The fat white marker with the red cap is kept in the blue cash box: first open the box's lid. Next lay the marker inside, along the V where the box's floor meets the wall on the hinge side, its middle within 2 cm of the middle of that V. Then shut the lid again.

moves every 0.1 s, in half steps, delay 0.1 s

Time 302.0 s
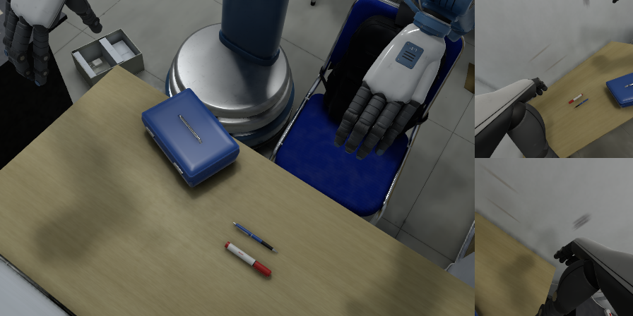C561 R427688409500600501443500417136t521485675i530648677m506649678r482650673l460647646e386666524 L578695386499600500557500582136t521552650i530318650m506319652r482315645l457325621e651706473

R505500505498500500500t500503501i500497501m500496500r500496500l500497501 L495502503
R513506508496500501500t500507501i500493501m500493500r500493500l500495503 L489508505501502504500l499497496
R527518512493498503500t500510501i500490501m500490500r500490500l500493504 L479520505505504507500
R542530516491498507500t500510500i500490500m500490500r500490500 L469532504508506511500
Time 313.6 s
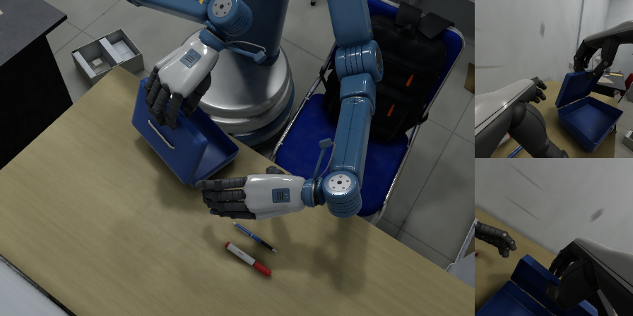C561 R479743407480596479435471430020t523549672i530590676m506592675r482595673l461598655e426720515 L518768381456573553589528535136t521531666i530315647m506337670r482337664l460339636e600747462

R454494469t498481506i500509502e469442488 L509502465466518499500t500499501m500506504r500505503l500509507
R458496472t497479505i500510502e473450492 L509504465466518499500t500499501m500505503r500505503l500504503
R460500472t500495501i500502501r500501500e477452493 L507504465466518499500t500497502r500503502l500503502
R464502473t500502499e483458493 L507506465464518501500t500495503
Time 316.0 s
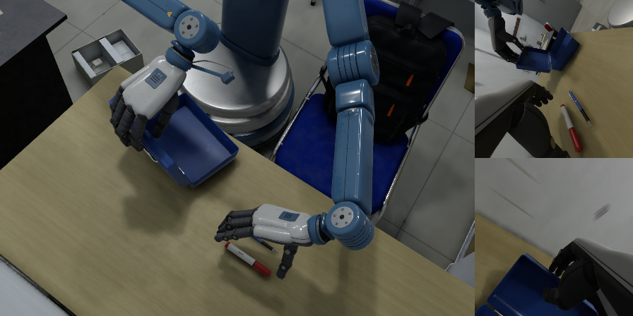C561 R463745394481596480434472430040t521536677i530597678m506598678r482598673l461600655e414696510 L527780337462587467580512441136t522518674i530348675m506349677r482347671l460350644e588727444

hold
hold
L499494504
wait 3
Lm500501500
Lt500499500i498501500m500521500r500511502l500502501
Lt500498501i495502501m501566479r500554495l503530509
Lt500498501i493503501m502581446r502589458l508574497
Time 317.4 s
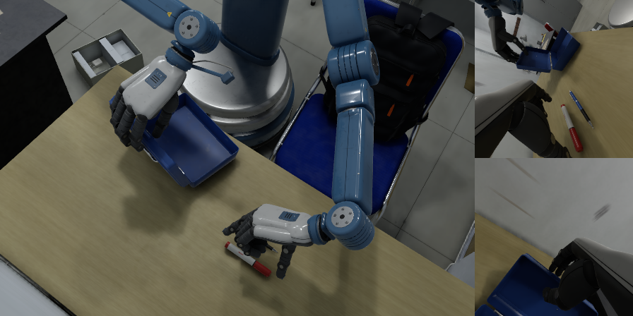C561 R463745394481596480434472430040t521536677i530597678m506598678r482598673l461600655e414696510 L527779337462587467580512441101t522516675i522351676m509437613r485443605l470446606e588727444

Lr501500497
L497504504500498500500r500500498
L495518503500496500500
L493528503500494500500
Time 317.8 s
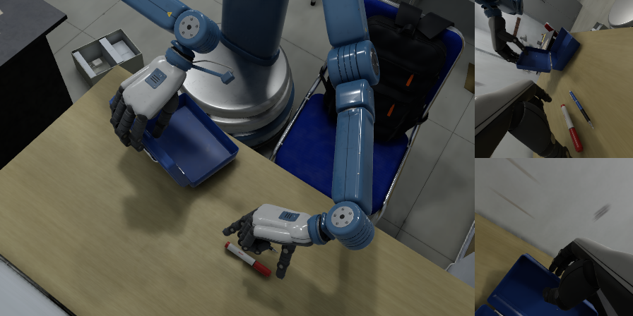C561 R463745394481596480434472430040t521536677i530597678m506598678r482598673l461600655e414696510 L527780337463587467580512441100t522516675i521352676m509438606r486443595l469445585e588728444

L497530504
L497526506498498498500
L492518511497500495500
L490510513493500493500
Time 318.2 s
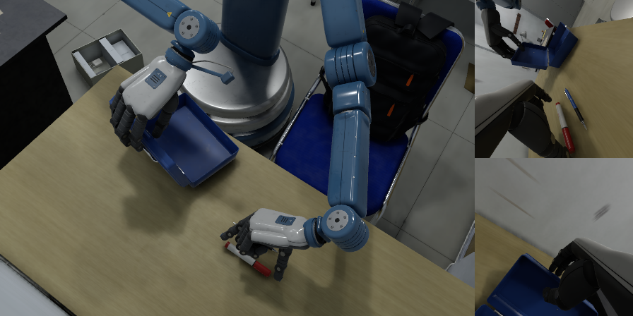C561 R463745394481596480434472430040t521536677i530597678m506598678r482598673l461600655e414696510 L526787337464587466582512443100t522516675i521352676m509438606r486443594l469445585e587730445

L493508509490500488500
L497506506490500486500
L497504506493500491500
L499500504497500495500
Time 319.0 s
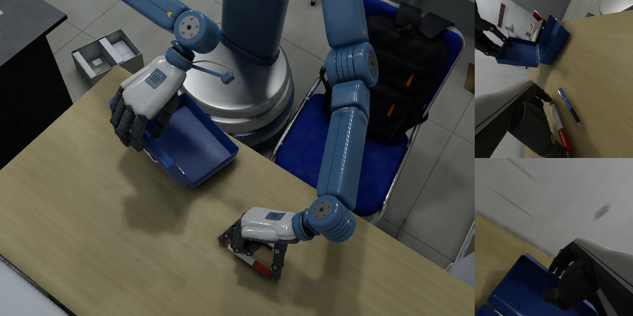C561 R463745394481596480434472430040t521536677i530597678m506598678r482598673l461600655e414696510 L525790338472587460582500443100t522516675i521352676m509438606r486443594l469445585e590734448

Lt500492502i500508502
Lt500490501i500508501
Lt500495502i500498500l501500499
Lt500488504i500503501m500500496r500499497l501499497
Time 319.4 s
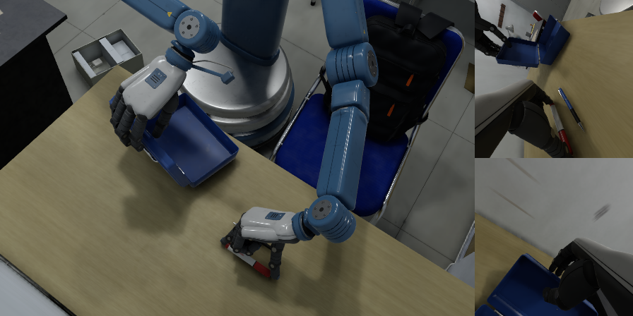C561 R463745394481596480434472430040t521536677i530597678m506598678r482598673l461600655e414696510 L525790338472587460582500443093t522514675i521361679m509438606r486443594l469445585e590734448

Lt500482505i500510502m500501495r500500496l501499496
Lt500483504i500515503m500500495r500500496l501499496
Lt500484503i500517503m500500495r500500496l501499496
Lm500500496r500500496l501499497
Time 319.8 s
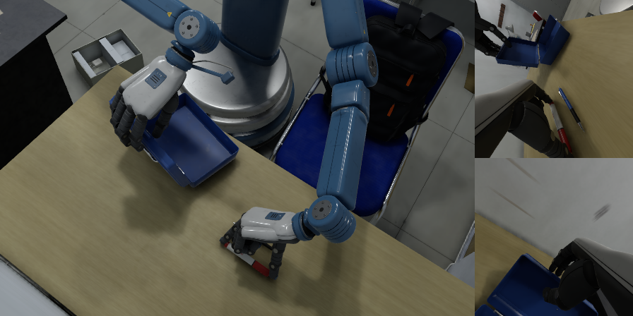C561 R463745394481596480434472430040t521536677i530597678m506598678r482598673l461600655e414696510 L525790338472587460582500443090t521510677i521359678m509438600r486443590l470444580e590734448

Lm500500496r500499496l500499497
Lt500483503m501500496r500499496l500499497
Lm501500496r500499496l500499497
L499494504m500500496r500499496l500499497
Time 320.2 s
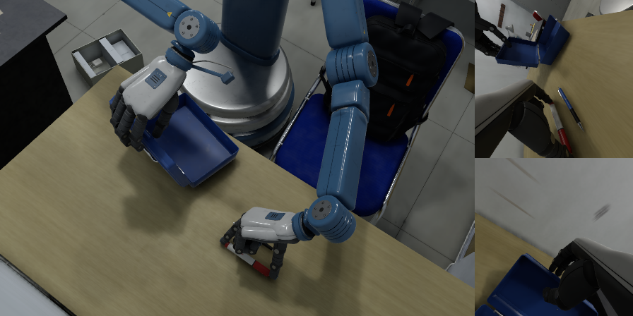C561 R463745394481596480434472430040t521536677i530597678m506598678r482598673l461600655e414696510 L525790338472587460582500443091t522511677i521359678m509438594r486442585l470442576e590734448

L499486504m500499496r500499497l500499497
L499476504
L499464508m500498498r499498498
L497452518498502500500
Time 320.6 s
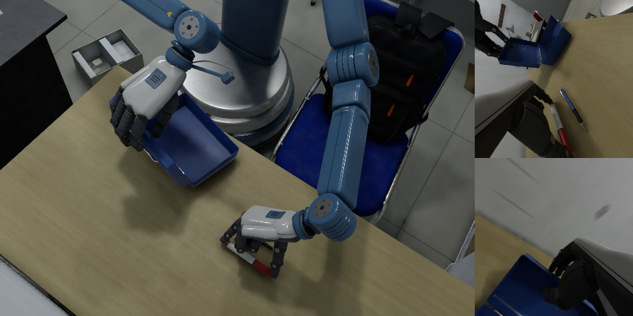C561 R463745394481596480434472430040t521536677i530597678m506598678r482598673l461600655e414696510 L525787338472587460582500443091t522510677i521359678m509437590r486441581l469441573e590733448

L493444537498504502500
L490440557497504504500
L487446575497506504500e548520533
L484452587497508506500e551520538
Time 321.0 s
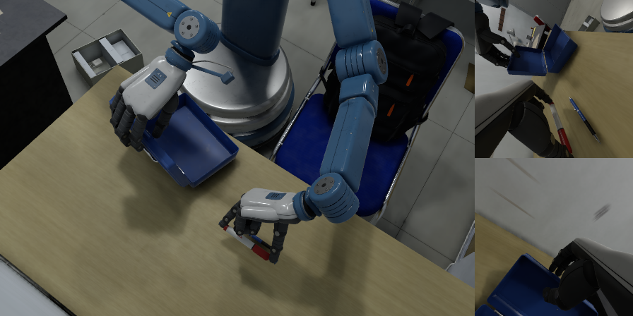C561 R463745394481596480434473430040t521536677i530597678m506598678r482598673l461600655e414696510 L524776347471586459581499441092t521510677i521359678m509436589r486440580l469441573e597736452

L482456594497508506500e549524541
R500498502 L482454598497508508500
L480456598497508508500
L478460596497510506500
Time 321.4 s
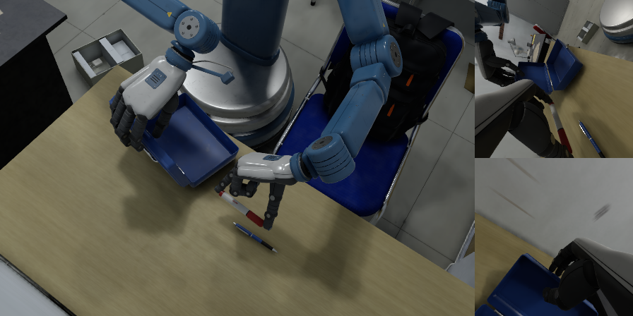C561 R463745394481596480434473430040t521536677i530597678m506598678r482598673l461600655e414696510 L520767366466584457578499437092t521510677i521359678m509436589r486440580l469441573e610741461

L468472594497510506500
L459482591497510506500
L447498587497510506500
L440508582497508506500
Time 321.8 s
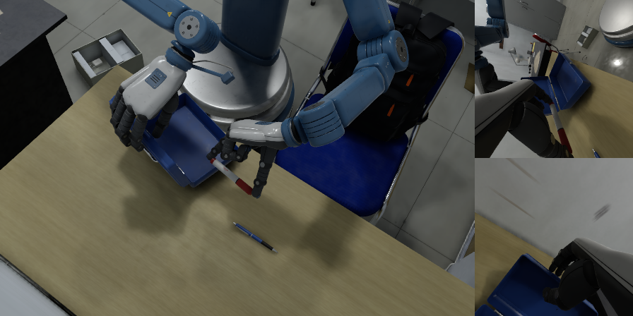C561 R463745394481596480434473430040t521536677i530597678m506598678r482598673l461600655e414696510 L514762383462581456575499434092t521510677i521359678m509436589r486440580l469441573e617745470

L432518581497508506500
L430520581497510506500
L430522583497510508500e473540531
L432520577495508507500e471540530
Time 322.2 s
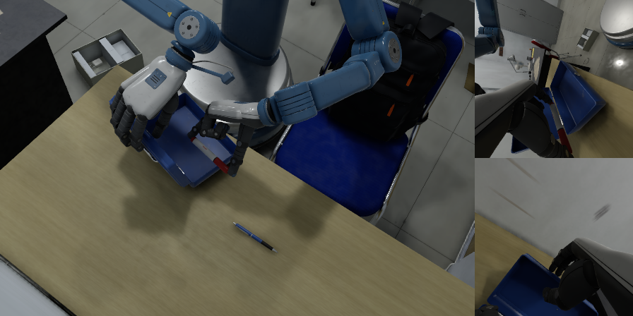C561 R463745394481596480434473430040t521536677i530597678m506598678r482598673l461600655e415696510 L499765401456578456570500429092t521510677i521359678m509436589r486440580l469441573e616751476

L433524575495508505500e470538528
L434526567495508505500
L443532548
L454538526499504504500
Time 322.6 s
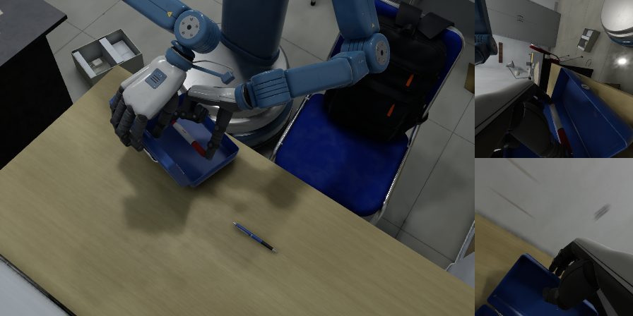C561 R463745394481596480434472430040t521536677i530597678m506598678r482598673l461600655e415696510 L485771415451575455567499426092t521510677i521359678m509436589r486440580l469441573e611759482

L464546501
L469550488500502502500
L474544484
L480532487
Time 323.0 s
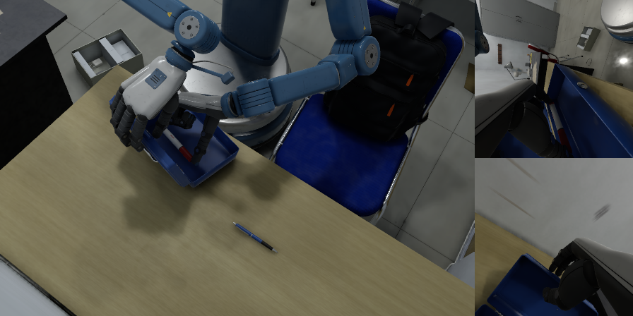C561 R463745394481596480434473430040t521536677i530597678m506598678r482598673l461600655e415696510 L477781415450574456566500425092t521510677i521359678m509436589r486440580l469441573e605763484

L489520490
L495512495
hold
hold
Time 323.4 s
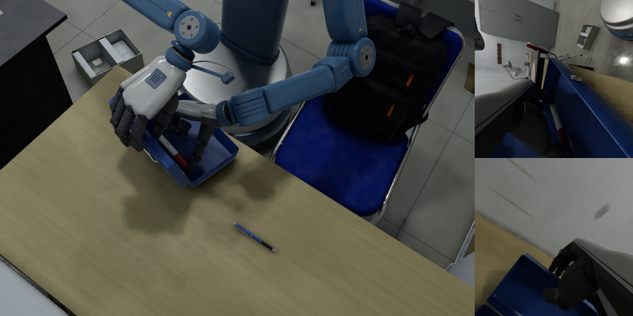C561 R463745394481596480434472430040t521536677i530597678m506598678r482598673l461600655e415696510 L474786413449574456566500425092t521510677i521359678m509436589r486440580l469441573e602764484

hold
hold
L500498502
L500498500
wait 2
L500498502t499484503i501516503r500499499
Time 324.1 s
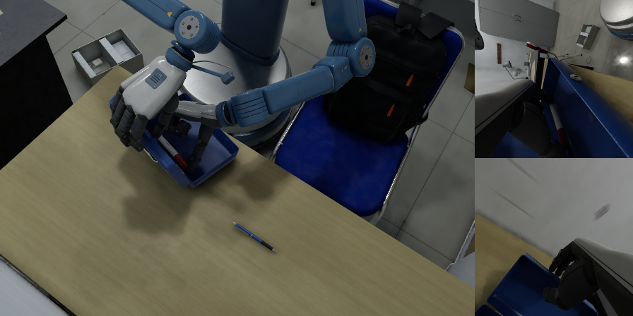C561 R463745394481596480434472430040t521536677i530597678m506598678r482598673l461600655e415696510 L474786412449574456566500425092t521510677i521359678m509436589r486440580l469441573e602764484

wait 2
L498498502
L494500501
L492502499
L492504499500502500500
L492504499
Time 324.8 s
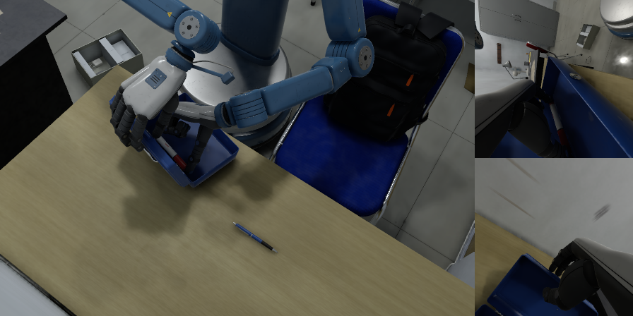C561 R463745394481596480434472430040t521536677i530597678m506598678r482598673l461600655e415696510 L474786412450574456566500425092t521510677i522359678m509436589r486439580l469441573e601765484

L492502499
L494504499
L498506502
L498508502
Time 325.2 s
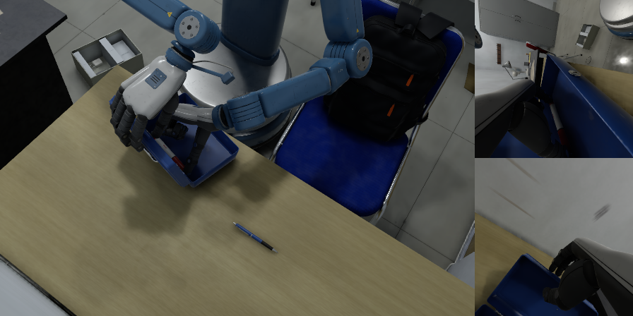C561 R463745394481596480434472430040t521536677i530597678m506598678r482598673l461600655e415696510 L472788412449574456565500424092t522511677i522359678m509436589r486439580l469441573e599765483

L498508500
L498508500
L500496502
hold
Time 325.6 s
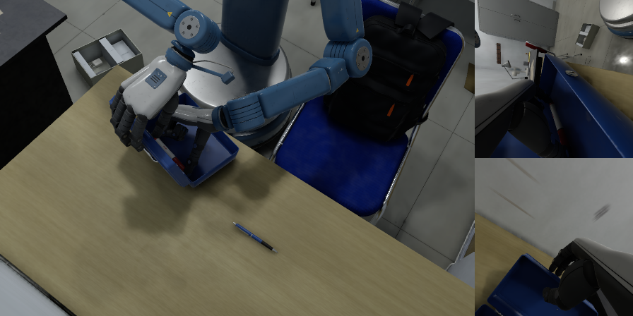C561 R463745394481596480434472430040t521536677i530597678m506598678r482598673l461600655e415696510 L472789412449574456566500425092t522511677i521359678m509436589r486439580l469441573e599765484

L498496500
hold
hold
hold
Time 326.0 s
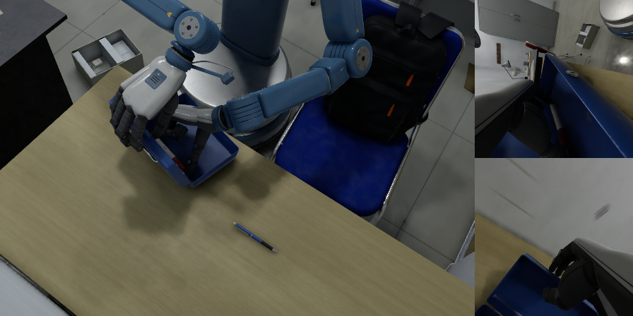C561 R463745394481596480434473430040t521536677i530597678m506598678r482598673l461600655e415696510 L472789412449574456566500425092t522511677i522359678m509436589r486439580l469441573e599765484

L498496500t499490502i500510502
Lt500498500i500502500
L500496500t500501500i500499500
hold
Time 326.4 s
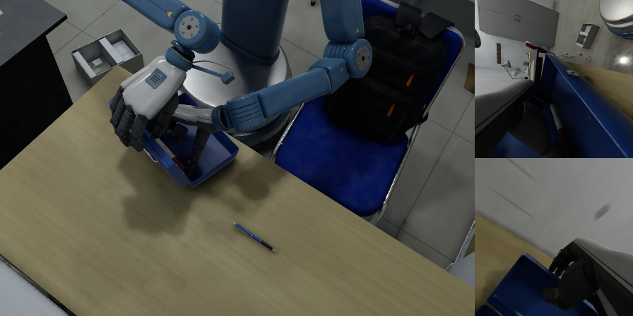C561 R463745394481596480434472430040t521536677i530597678m506598678r482598673l461600655e415696510 L472789412449574456566500425093t523511676i522359678m509436589r486439580l469441573e599765483

L502494502t499500500
Lt500501500i501500500
L501490504t500504499i500497499
L503486507t500503499i500494498m500502506r500503504l500500503
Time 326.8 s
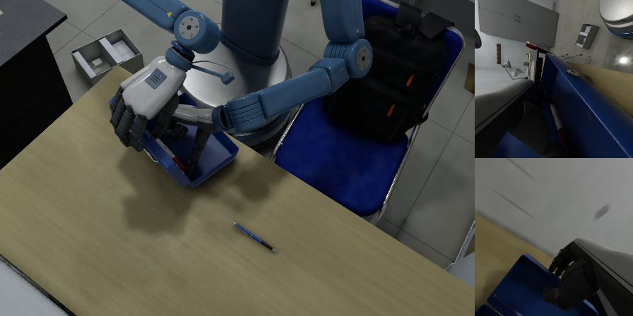C561 R463745394481596480434472430040t521536677i530597678m506598678r482598673l461600655e415696510 L472788412449574456565500424096t522513676i522357678m509436589r486439580l469441573e599765483

L507480509t499502499m500503510r500503509l500501505
L510476512t499500500m500502511r500503509l500502505
L510474512m500500509r500500503l501503507
L508478511r500500503
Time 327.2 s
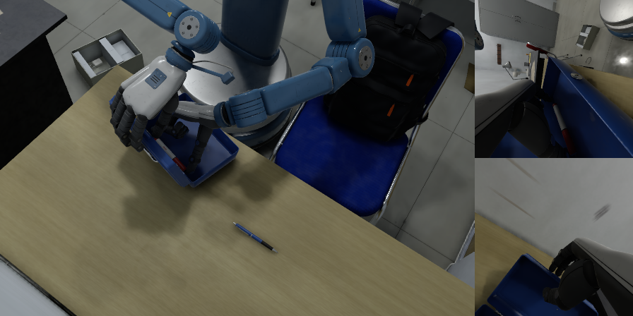C561 R463745394481596480434472430040t521536677i530597678m506598678r482598673l461600655e415696510 L474785413449574456565500424100t522516675i522352676m509439599r486443588l469442577e601764483

L505486507m500499503r500500503l501502504
L501494504l501500502
Lm500500501r500500503l501500502
Lr500500503
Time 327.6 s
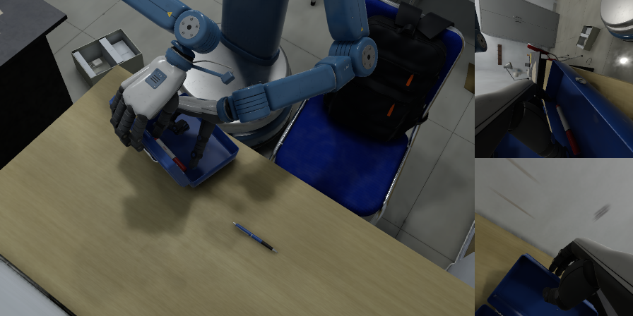C561 R463745394481596480434472430040t521536677i530597678m506598678r482598673l461600655e415696510 L475782414449574456565500424100t521516675i522352676m509438605r486443591l470445583e603763483

hold
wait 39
L499496504
L505488507
L512476512
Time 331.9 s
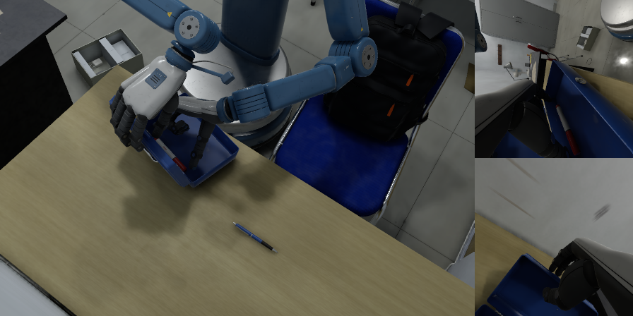C561 R463745394481596480434472430040t521536677i530597678m506598678r482598673l461600655e415696510 L475782414449574456565500424100t521516675i522352676m509438605r486443594l470445585e603763483

L526458518
L537442522
L555438512e537478495
L567442496500502498500e541474494
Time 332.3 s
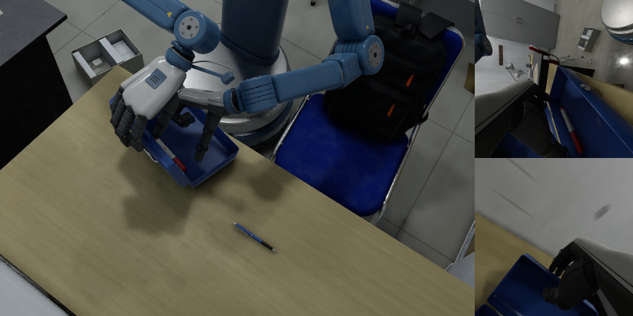C561 R463745394481596480434473430040t521536677i530597678m506598678r482598673l461600655e415696510 L480775417449574456565500424100t521516675i522352676m509438605r486443594l470445585e608761483

L579454473e542470490
L585462456
L591470444
R501496504t500503499m500499500r500498500l500498500 L591470440
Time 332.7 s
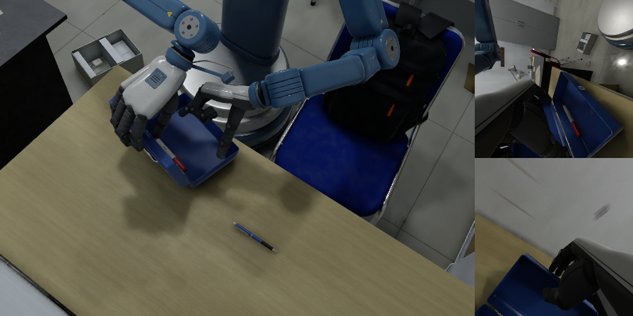C561 R463745394481596480434472430040t521536677i530597678m506598678r482598673l461600655e415696510 L496765413449574457565500424100t521516675i522351676m509438605r486443594l470445585e618755482

R507494509500498500500t500502499i500501500m499500500r500497500l500497500 L590472438
R514494516500496500500t501507499i500498500m500499500 L590472436
R525492524500496500500t501513497i500494499m500497499r500497500l500497500 L588474434
R536492531500494500500t501515497i499491498m500496499 L585474431
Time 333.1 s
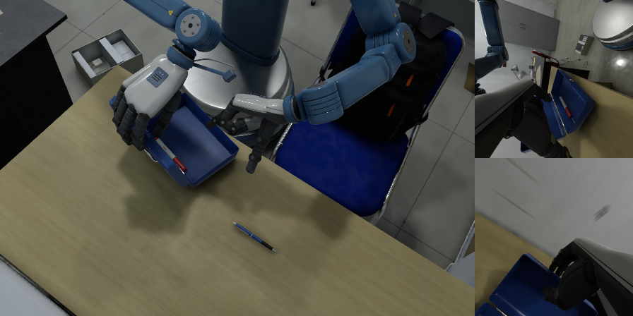C561 R464744395481596480435472429037t522539676i530599678m505597678r482595673l461598655e414696510 L514760400448574457564500423100t521516675i522351676m509438605r486443594l470445585e626747480

R547494541t500506498i499493498m500498499r500499500l500499500 L578476434
R550496546500496502500t499492501i500501500m500501500r500503500l500503500e513504496 L567480443
R559500553495496505500t499482503i501508501m500506501r500507500l500507500e517504494 L548484460
R566506558491494509500t499484503i501508502r500507500l500507500e519508495 L530488474
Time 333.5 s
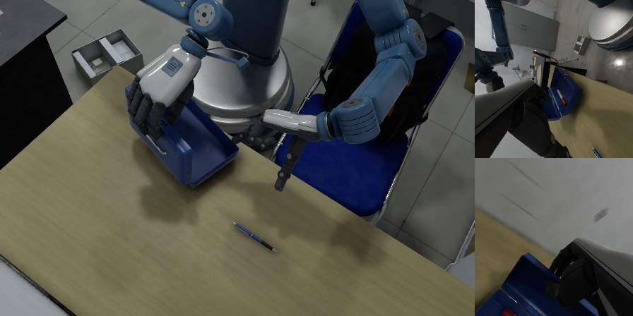C561 R473743402481596479437471427023t522549674i529593677m506594677r482594673l461597655e414697511 L531756386448574457564501423100t521516675i522351676m509438605r486443594l470445585e630741476

R574518563484492514500i500506501e527518494 L514492490
R572530561477490519500i500501500r500501500l500501500e535540497 L504496499
R566542558475490523500t500497500i500502500m500503500r500502500l500502500e539572508
R557552555473490522500i500501500e540594518
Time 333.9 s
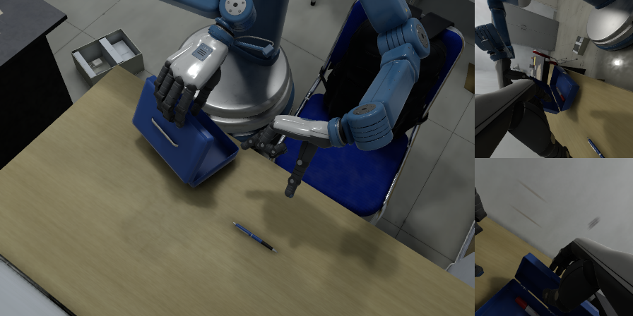C561 R487746414474590466445457429046t521533677i530601678m505600678r482601673l461603655e418701510 L535754383449574457564500423100t521516675i522351676m509438605r486443594l470445585e630739475

R549558550473492520500l500502500e541602526
R544564545473492520500e538604534
R537564540475492519500e537602540
R531564535478492515500e532596545
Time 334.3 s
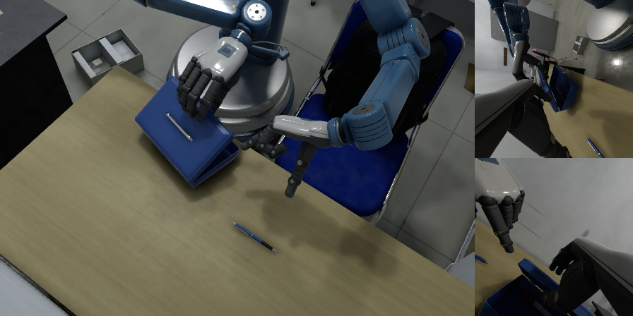C561 R497757423464577447457436436051t521530677i530602678m505602678r482603673l461606655e426721515 L535754383449575457565500424100t521516675i522351676m509438605r486443594l470445585e630739475

R524558528482494510500t501502500e528584544
R517550521487498506500e527570540
R510540514491498505500t501503499e523560538
R505532509t500504499e517552535
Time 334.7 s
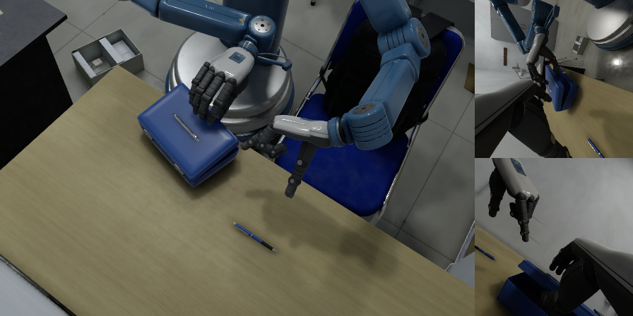C561 R503769427460566436466425444052t521529677i530602678m505603678r482603673l461606655e431738524 L535754383449575457565500424100t521516675i522351676m509438605r486443594l470445585e630739475

R501526506e514542530
R499524504e513532524
R496528501e513528522
R494530499t501495501e511528522
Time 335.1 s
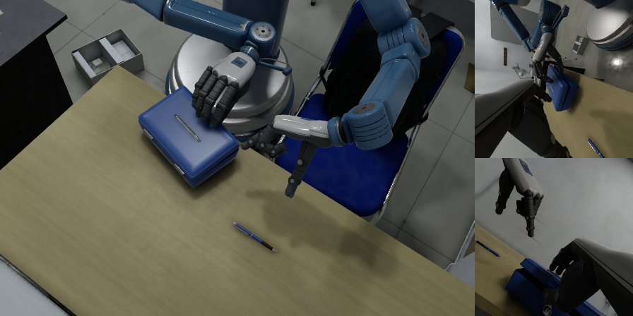C561 R504774429460565435467424445044t521537675i530602678m505603678r482603673l461606655e434747530 L535754383449575457565500424100t521516675i522351676m509438605r486443594l470445585e630739475

R492532497t502490503e511526520
R491530495t502483504i500501500m500501500r500502500l500501500e511524520
R492524497t503474505i500504500m500504500r500505500l500505500e512522518 L500498500
R496518499t503472505i500500499m501500500r500501500l500501500e514522518
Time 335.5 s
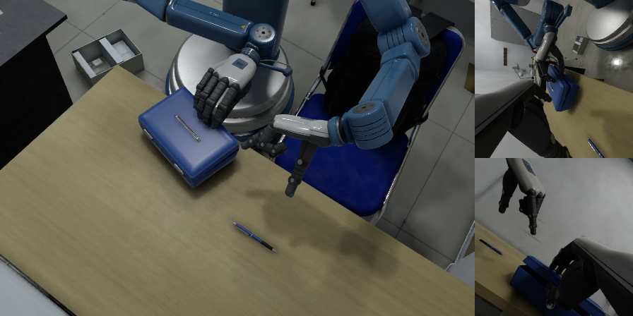C561 R505776430460565435466424445036t520546673i530604678m505604678r482603673l461606655e436752535 L535754383449574457565500424100t521516675i522351676m509438605r486443594l470445585e630739475

R507508509t503464505i500503499m500503500r500503500l500503500e519528523
R515494524t504456504i500505500m500505500r500505500l500505500e524536532
R514468544t500480500i500508500m500509500r500509500l500508500e518544545 L499496504
R505448565t498499499i500509500m500510500r500510500l501507500e512550560
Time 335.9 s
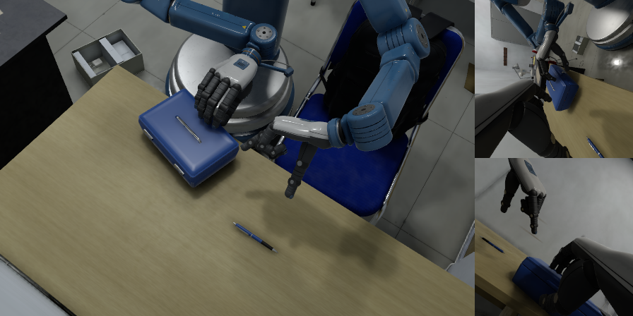C561 R506777431460565436467424444073t523513678i530608678m506608678r482608673l461611655e439758540 L535755382449575457565500424100t521516675i522351676m509438605r486443594l470445585e630739475

R488442581t498504500i500510500m500510500r500511500l500511500e506560582
R477440592t499499500i500511500m500510500r500511500l500512500e500556587 L499496504
R471442593t499494500i500511500m500510500r500511500l500510499e500552587
R472444585498502502500t500491500i500510500m500511500r500510500l500508498e495536566
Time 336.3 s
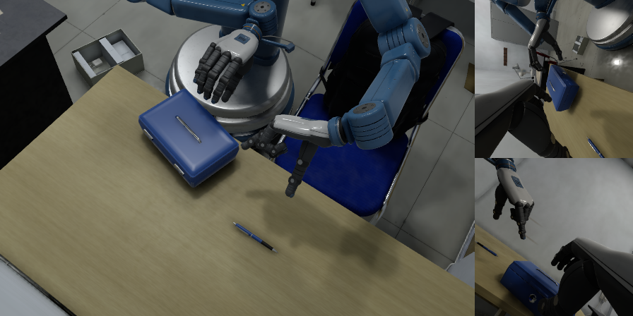C561 R505766447461565435466424444089t522511677i530621678m506621678r482622673l461625655e439769555 L535754383449574457565500424100t521516675i522351676m509438605r486443594l470445585e630739475

R478458566t500490500i500510500m500511500r500510500l500508497e494520540
R486470544t500489500i500510500m500511500r500510500l500509496e500514528
R492486525t500489500i500510500m500510500r500510500l500509496e507510519
Rt500490499i500510500m500510500r500510500l499510495e507504507
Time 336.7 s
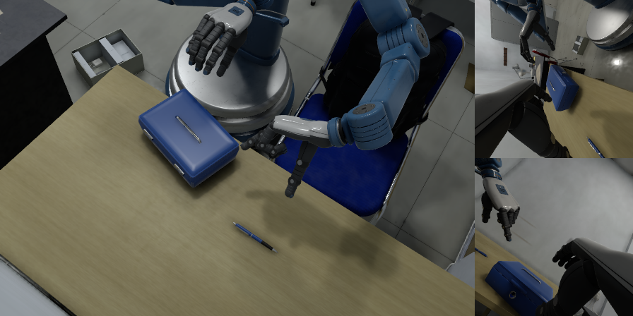C561 R501757460460565435467424445116t521498677i530635678m506635678r482636673l461635652e438775567 L535754383449575457565500424100t521516675i522351676m509438605r486443594l470445585e630739475

R500496502t500491499i499505501m500510500r500510500l499509495
Rt500494499i500505500r500507499
Ri500503499
L499496504
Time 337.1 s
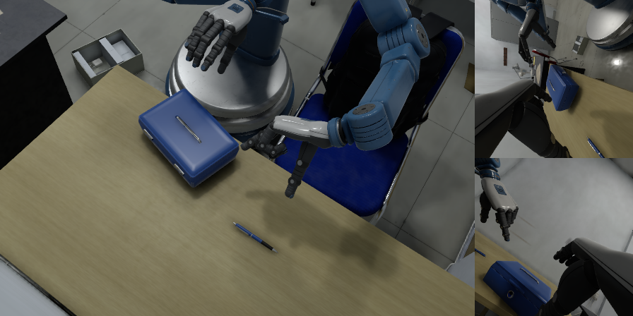C561 R500756461460564435467423445136t521485675i530645678m506648678r482649673l461643648e439776568 L535755382449575457565500424100t521516675i522351676m509438605r486443594l470445585e630739475

R499498504t500499500
R501498504 L499496506
hold
hold
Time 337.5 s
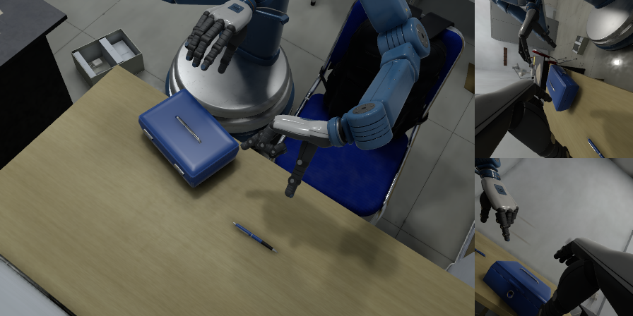C561 R501756462460564435467423445136t521484675i530648677m506649678r482650672l461643648e439776568 L535754383449575457565500424100t521516675i522351676m509438605r486443594l470445585e630739475

hold
hold
hold
hold
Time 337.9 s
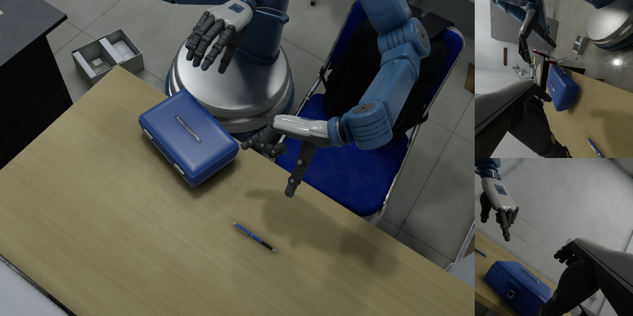C561 R501756462460564435467423445136t521484675i530648677m506649678r482650672l461643648e439776568 L535754383449575457565500424100t521516675i522351676m509438605r486443594l470445585e630739475

hold
hold
hold
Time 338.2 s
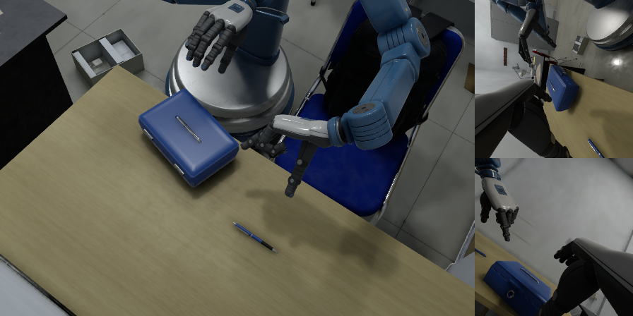C561 R501756462460564435467423445136t521484675i530648677m506649678r482650672l461643648e439776568 L535754383449575457565500424100t521516675i522351676m509438605r486443594l470445585e630739475

hold
hold
hold
hold
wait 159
done
